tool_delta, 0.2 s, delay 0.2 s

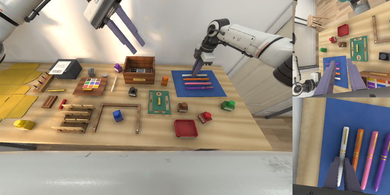R 301 436 472, 0 100 0, 1 0 -100, 12. L -31 183 341, 64 71 -30, -76 65 -8, 29. Base. Head 0 56. Camera 453, 0 83 56, 100 0 0

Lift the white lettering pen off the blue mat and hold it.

R500500479500500499488 L500499498500501499500 B500500500 E499500
